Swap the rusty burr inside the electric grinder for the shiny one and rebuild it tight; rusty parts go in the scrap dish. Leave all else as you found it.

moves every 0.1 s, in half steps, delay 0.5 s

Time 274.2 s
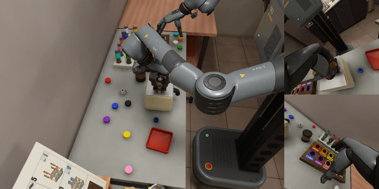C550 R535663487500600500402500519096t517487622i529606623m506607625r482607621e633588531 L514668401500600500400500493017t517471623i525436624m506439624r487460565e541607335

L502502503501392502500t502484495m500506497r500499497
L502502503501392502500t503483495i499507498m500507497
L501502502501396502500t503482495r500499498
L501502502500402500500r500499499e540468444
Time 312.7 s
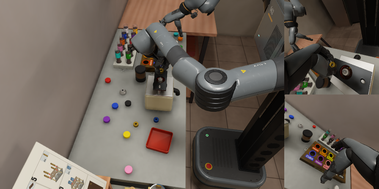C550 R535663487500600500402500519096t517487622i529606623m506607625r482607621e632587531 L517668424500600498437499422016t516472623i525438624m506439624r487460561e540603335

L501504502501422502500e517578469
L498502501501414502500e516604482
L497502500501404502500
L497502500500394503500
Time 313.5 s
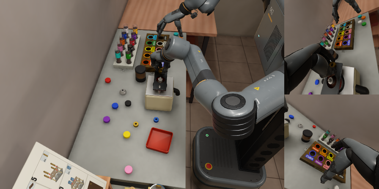C550 R535663487500600500402500519096t517487622i529606623m506607625r482607621e632587531 L517668424501600500558499419016t516472623i525438624m506439624r487458557e548605316

L497498500497444502500t500501500m500499500r500501501
L499496498t500501500i500498500m500498500
L499496498497514500500t500501500i500497500m500498500
L500496500497548500500t500501500m500498500
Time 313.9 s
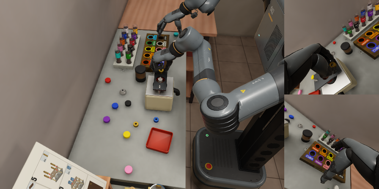C550 R535663487500600500402500519096t517487622i529606623m506607625r482607621e632587531 L517668424501600501599499486016t516472623i525438624m506439624r486457556e546618327

L500496500499576498500e507466434
L502498499499598498500
L502496499500608500500e518452422
L502496499502612499500i500499500m500499500
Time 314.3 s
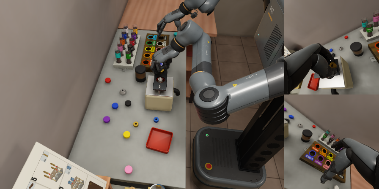C550 R535664487500600500402500519096t517487622i529606623m506607625r482607621e632587531 L517667424500600501598499517021t515475624i525437624m506437624r487458557e545623337

L502496499502606499500t501499500i500498500m500497500r500501504
L502498499502602499500r500501505e498424484
L500498500500596497500r500501505e485402509
L496496501502584499500r500501505
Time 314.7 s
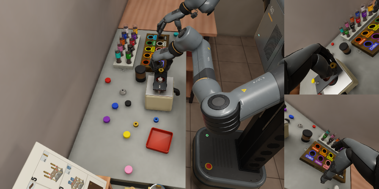C550 R535663487500600500402500519096t517487622i529606623m506607625r482607621e632587531 L517667425501600499591499458023t516475624i525435624m506436624r487458557e546617326

L497496500500576500500r500501504
L500498500500580500500r500500503
L503498500500590497500r500500502
L503498500500598497500e476530564
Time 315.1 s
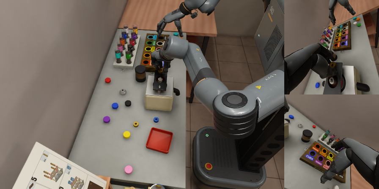C550 R535663487500600500402500519096t517487622i529606623m506607625r482607621e632587531 L518666424500600499535499406025t516475624i525433624m506433624r487459561e548604316

L501498502499604498500
L500498500499610498500
L500500500499612498500e484514604
L499502498497604500500
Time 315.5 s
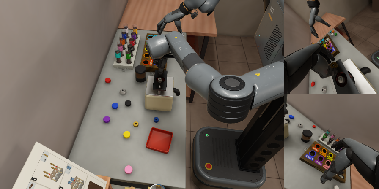C550 R535663487500600500402500519096t517487622i529606623m506607625r482607621e632587531 L517666424499600499476499403025t516474624i525433624m506433624r487460566e544597322

L499502498497590500500
L499504496497570500500t500496500i500503500m500504500e500498566
L499506496498544501500t500495500i500504500m500505500
L500508497498522501500t500495500
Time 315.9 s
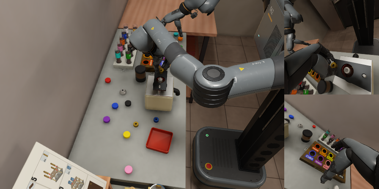C550 R535663487500600500402500519096t517487622i529606623m506607625r482607621e632587531 L517666424500600500415500448025t516474624i525433624m506433624r487460567e540603338

L502506499498508501500t500501500i500504500m500505500
L499502498498502501500t501497499i500499500m500501500
L500502500t501490497i500502499m500503498r500500499
Lt502482495i500505498m500505497r500500497
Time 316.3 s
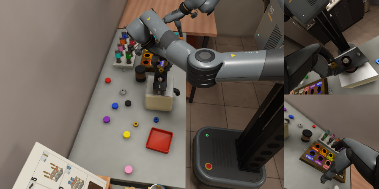C550 R535663487500600500402500519096t517487622i529606623m506607625r482607621e632587531 L517667424500600501400500505022t516473624i525434624m506435624r487460567e539604356

L499502498500494500500t501485497
L502500499500474500500t501485496r500500497
L502500499500448500500t502484496i499507499m500507498r500500497
L503502500501420502500t503482495i499508498m500508497r500500497e499500430
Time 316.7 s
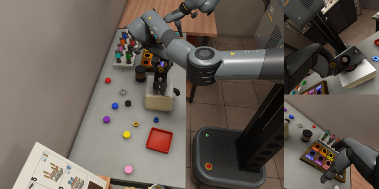C550 R535663487500600500402500519096t517487622i529606623m506607625r482607621e632587531 L518667424500600500401500512020t516473624i525436625m506437625r487460567e539604358

L504502502501400502500r500500497
L502502503500394500500r500500497e511490403
L502504503502392499500
L501504502501392502500r500499498
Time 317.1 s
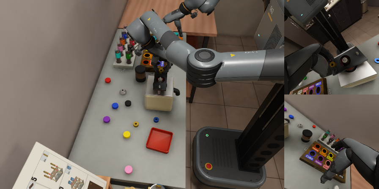C550 R535663487500600500402500519096t517487622i529606623m506607625r482607621e632587531 L517667424499600500400499498017t516471623i525437624m506437624r487460563e539604357

L500504503501396502500e524464420
L500504503501408502500
L498506501501422502500r500499499
L498506501501428502500
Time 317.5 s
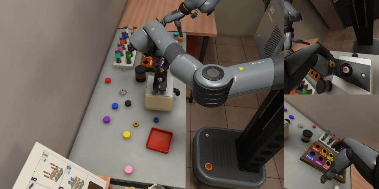C550 R535663487500600500402500519096t517487622i529606623m506607625r482607621e632587531 L517667424500600499427499432016t516471623i525437624m506438624r487460559e540603339

L498504501500426500500e510514474
L498506501500424500500r500499499
L498506501501418502500
L498504501502404503500
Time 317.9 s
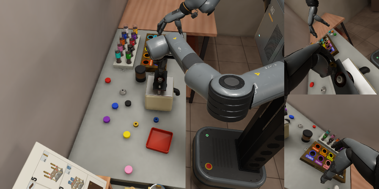C550 R536663487500600500402500519096t517487622i529606623m506607625r482607621e632587531 L517667424500600498490498400016t516471624i525437624m506438624r487459558e544597323

L496504501500394503500e489550531
L496504501500392503500
L496504501500390503500
L494504499500392503500e478540586
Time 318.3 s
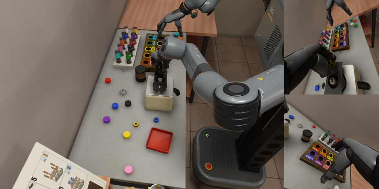C550 R535663487500600500402500519096t517487622i529606623m506607625r482607621e632587531 L517667424501600499544498410016t516471623i525438624m506438624r486458557e547598318

L496502498497402502500
L496502498497422502500
L496500498498450501500
L498494497498476501500
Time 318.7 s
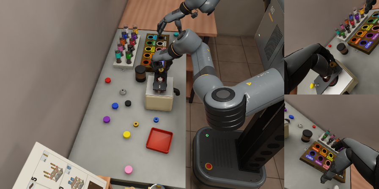C550 R536663487500600500402500519096t517487622i529606623m506607625r482607621e632587531 L517667424501600501594499467016t516471623i525438624m506438624r486457556e545608323

L496492498
R499500498
hold
hold
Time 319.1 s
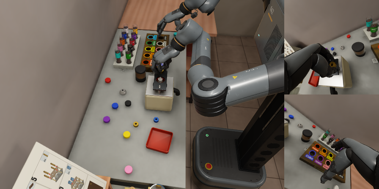C550 R535663488500600500402500519096t517487622i529606623m506607625r482607621e632587531 L517667424501600501595499531016t516471624i525438624m506438624r486457556e542616339

L499482498e493470501
L503468500500504500500e489450499
L519472508500514500500e493466498
L538490516500526500500e498490501
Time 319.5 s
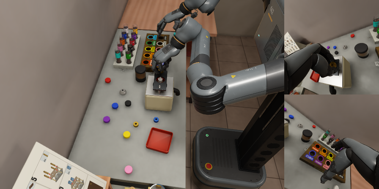C550 R535663487500600500402500519096t517487622i529606623m506607625r482607621e632587531 L517667424501600501593499536016t516471624i525437624m506438624r486457556e542617342

L550504525498534501500e499496498
L554516527500538500500
R501498502 L554528527499538498500
L551542523499536498500
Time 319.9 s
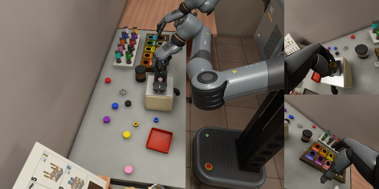C550 R535663487500600500402500519096t517487622i529606623m506607625r482607621e632587531 L517663424500600501594499534016t516471624i525437624m506438624r486457556e540611342

R500500500 L551564523500534500500
L550584522502534499500
L548596523502534499500
L546596523502532499500
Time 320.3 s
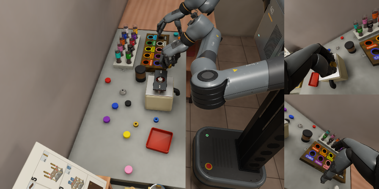C550 R535663487500600500402500519096t517487622i529606623m506607625r482607621e632587531 L528665430500600500600500509016t516471624i525437624m506438624r486457556e540610342

L544596521500530500500
L539594518500528500500
L523580510502518499500e513532510
R500500497 L510566503e511524507
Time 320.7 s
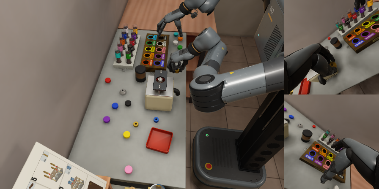C550 R535663487500600500402500519096t517487622i529606623m506607625r482607621e632587531 L539680435501600500599499483016t516470624i525437624m506438624r486457556e541616343

L502544499
L499526498
R500500500 L500512500
hold
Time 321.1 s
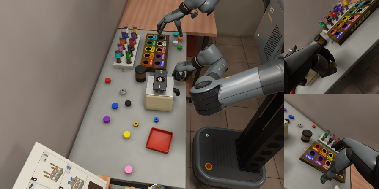C550 R535663487500600500402500519096t517487622i529606623m506607625r482607621e632587531 L548700439501600499593499462016t516470624i525437624m506438624r486457556e544626346

hold
hold
R500500503 Lt505482494
Rr501492501
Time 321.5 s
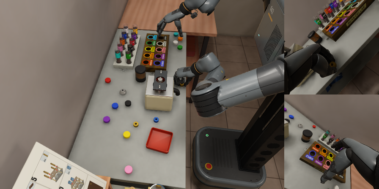C550 R535663487500600500402500519096t517487622i529606623m506607625r482607621e632587531 L549708439501600500592499461016t516470623i525437624m506438624r486457556e546630347

Rr503463497
Rr505438472
Rr504445451
Rr502470454
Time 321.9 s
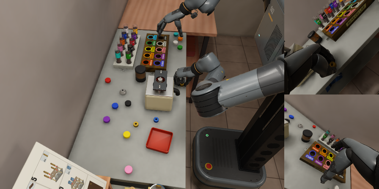C550 R535663487500600500402500519096t517487622i529606623m506607625r482607621e632587531 L549708439501600500592499461016t515470623i525437624m506438624r486457556e546630347

hold
Rr500498492
Rr500500494
L500506500498500501500t502491498i500504499m500504499
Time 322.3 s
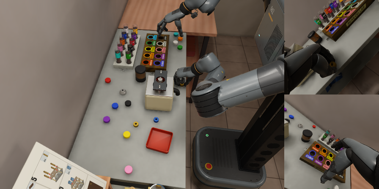C550 R536663487500600500402500519096t517487622i529606623m506607625r486556608e632587531 L549708439501600500592499461016t517470623i525437624m506438624r486457556e546630347

Lt499500500i500501500m500501500
Lt500501500i500499500m500499500
Lt500502500i500498500m500498500
Lt501502500i500498500m500498500
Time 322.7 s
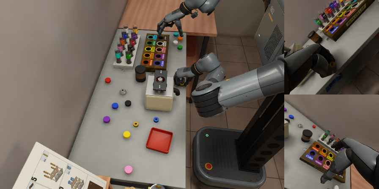C550 R536663487500600500402500519096t517487622i529606623m506607625r487539571e632587531 L549708439501600500592499461016t517470623i525437624m506438624r486457556e546630347

R499500498 L500506497t501503500i500497500m500497500
Lt501506500i501494500m500494500r500501504
Lt501507501i501493501m500494500r500501505
Lt501507501i501493501m500494500r500501505
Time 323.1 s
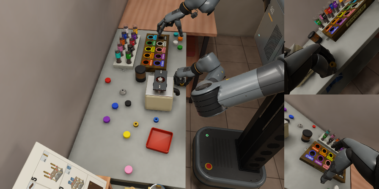C550 R535663487500600500402500519096t517487622i529606623m506607625r487540567e632587531 L549708440500600500592500461019t516471623i525436624m506436624r486457556e546630348

Lt500506501r500501505
L499494498t499500500i501494501r500501505
L499478498t500498500r500501504
L496454495t500497500i500499500m500501500
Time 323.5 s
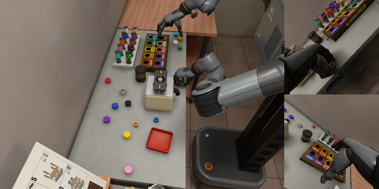C550 R535663487500600500402500519096t517487622i529606623m506607625r487540567e632587531 L549708439500600500592500461024t517473623i525433624m506432624r487458558e546630348

L492434486i500503500m500502500r500500501e486462478
L488420474e483448465
L484408467500502500500e486442455
R497500490t500505502i499495501m500494500 L481402459e490438445
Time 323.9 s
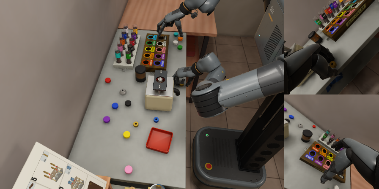C550 R535663487500600500402500519096t517487622i529606623m506607625r487540567e632587531 L549707439500600500592500461035t517479624i526427625m506428624r487459565e546630347

R493500475500498500500t500511502i499489501m500489500 L479404453500502500500e498436438
R489500450t500511502i499489501m500488500 L473420440499502498500e509440424
R482500425i500495500m500489500 L463446420499504498500e526444403
R476500404t500503500i500495500m500495500 L456464408500506500500e542444394
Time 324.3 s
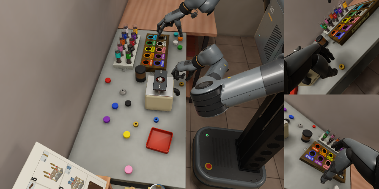C550 R535663487500600500402500519096t517487622i529606623m506607625r487540567e632587531 L547692435500600500592500461031t517477624i526429625m506429624r487460566e543622343

R473502397501498502500t500502500m500497500 L453468404
R477502409t500502500m500499500 L462474418500504500500e561484409
R486500440t500503500 L475484446499504498500e558544432
R494500459t500506500i500497500m500496500r500500499 L483490465e562608449
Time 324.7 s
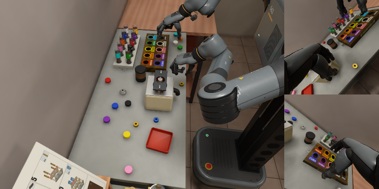C550 R534664480500600500402500518081t517497624i528595625m506596625r487540567e628590531 L542673424501600500591500459030t517476624i526430625m506429624r487460566e543609328

R494500467t500500499i500499500m500499500r500501500 L484492469500502500500e563612464
R490500465t500503500i500498500m500498500 L482494464e561582470
R489500460t500499500i500501500m500502500 L480494462e551554478
R485500438500498500500 L472494441500502500500e557520466
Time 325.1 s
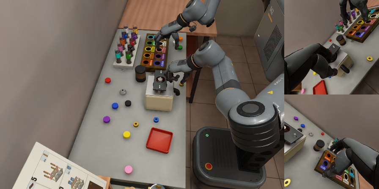C550 R528664460500600500401500517075t517500624i528591625m506592625r487540567e611603528 L533667405500600500590500456030t517476624i526430625m506429624r487460566e554600306

R480502412 L460496417e561460445
R474502396500498500500i500501500r500499500 L454496399500504500500
R474500391500498500500 L452496396500506500500
R474500396 L454498402
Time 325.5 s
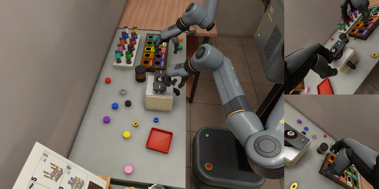C550 R527664452499600500402499517070t517503624i527589625m506590625r487541567e603608525 L529665398501600500589499454030t517476624i526430625m506429624r487460566e567620297

R477500406500498500500 L457498409500504500500
R485500428 L466498430
R489500450 L475498451501502502500
R493500475 L488500474
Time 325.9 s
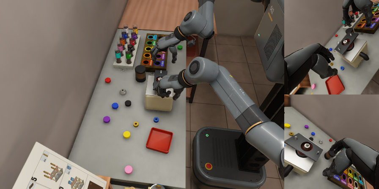C550 R522664433500600500401500516071t517503624i528590625m506591625r487540567e588614515 L520664379501600500587499452030t517476624i526430625m506429624r487460566e580613287

R498500491
R500500500
hold
hold
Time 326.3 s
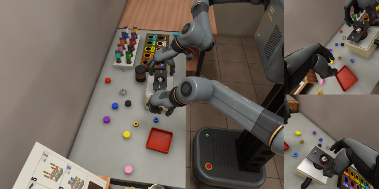C550 R517664414500600501401500515072t517503624i528591625m506591625r487540567e574619498 L512664362501600500586499449030t517476624i526430625m506429624r487460566e589596282

R498510501
R496524501500498500500 L500500497
R497536500
R500544500e504512499
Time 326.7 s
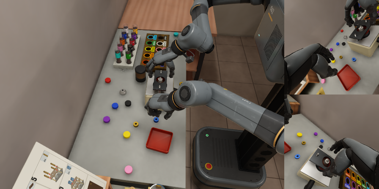C550 R517664412500600501401500515072t517503624i528591625m506591625r487540567e572619495 L511664360500600500586500449030t517476624i526430625m506429624r487460566e590594281

R500540500
R500530500
R500516500
hold
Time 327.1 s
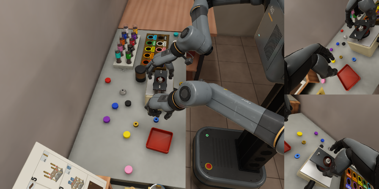C550 R516668412500600501401500514072t517503624i528591625m506591625r487540567e573620495 L511664359500600500586500449030t517476624i526430625m506429624r487460566e590593281

hold
Ri500499500m500498500
Rt500504500i500495500m500495500
hold
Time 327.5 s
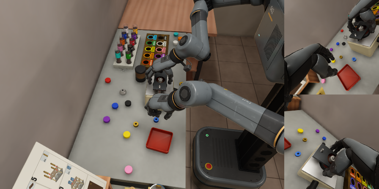C550 R516675412500600501401500514072t517503624i528591625m506591625r487540567e574623495 L511664359500600500586500449030t517476624i526430625m506429624r487460566e590593281

Ri500495500m500495500
R501500502t500503500i500495500m500495500 L501500502
Rt500503500i500495500m500495500
Rt500503500i500495500m500495500
Rt500503500i500495500m500495500
Rt499498500i500495500m500495500
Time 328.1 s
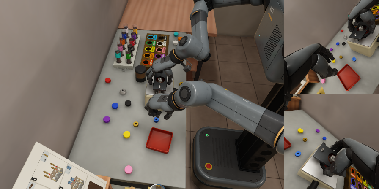C550 R516675412500600501401500514064t517506624i527586625m506587625r487540567e574623495 L511664359500600500586500449030t517476624i526430625m506429624r487460566e590593281

Ri500499500m500495500
Rt500506500i500498500m500498500r500500499
Rt501515499i500495499m500495498r500500497
Rt501522498i499491499m500492498
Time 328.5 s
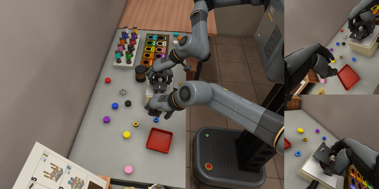C550 R516675413500600501401500514056t517508624i527581625m506581625r487540567e574623495 L511664360500600500586500449030t517476624i526430625m506429624r487460566e590593281

Ri499491499m500491498r500500497
Rt501521498i499488499m500489498r500500497
Rr500500497
Rm500489497r500500497
Ri499489498r500500497
Le503510498
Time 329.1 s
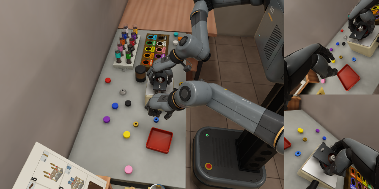C550 R516675413500600501401500514053t517509624i526579625m506578624r487540565e574623495 L511664360500600500586500449030t517476624i526430625m506429624r487460566e590593281

Rr500501497 Le504532499
Le508552494
Le510562497
Rr500501499 L500498500e511574501
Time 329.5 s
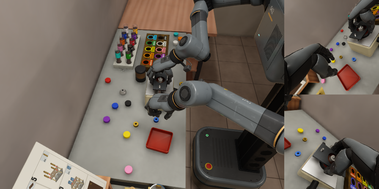C550 R516675413500600501401500514052t516509624i526578625m506577625r487540561e574623495 L511664360500600500586500449030t517476624i526430625m506429624r487460566e590593281

Le512582506
Le513588513
Le513592520
Le511590527
